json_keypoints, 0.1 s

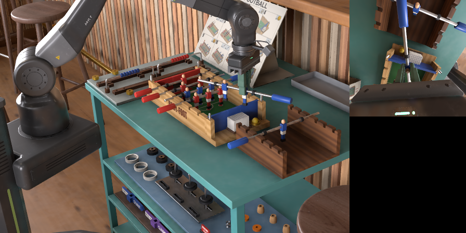R 481 -442 144, 0 0 -100, -100 -6 0, 12. Base. Camera -849 -1341 897, 66 59 -46, 64 -77 -7
{"arm": {"points": [480.8, -442.2, 264.0, 496.9, -441.4, 144.0, 464.9, -443.4, 143.9]}, "base": [0.0, 0.0, 0.000]}

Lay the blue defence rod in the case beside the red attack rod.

{"arm": {"points": [496.7, -404.8, 264.9, 508.7, -398.5, 144.9, 484.8, -411.3, 144.9]}, "base": [0.0, -0.1, 0.000]}
